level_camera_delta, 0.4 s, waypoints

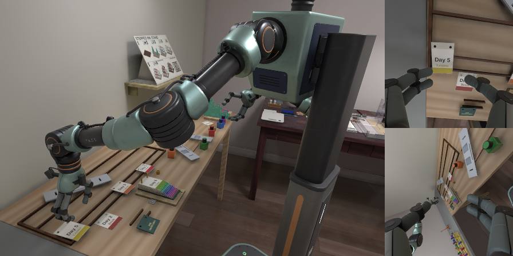R 186 364 1097, -80 50 -32, 50 86 9, 67, tips 0 -43 142, 12 41 143, -12 41 143. L -322 535 595, 1 100 1, 27 -1 96, 56, tips 0 37 135, 12 -36 136, -12 -36 136. Base. Camera 615, 2 39 92, 100 -5 0

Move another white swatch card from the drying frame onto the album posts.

R500500500500501499499t500500500i500500499m500500500 L488542487499500501501t500500500i500500500m500500500 B500500500
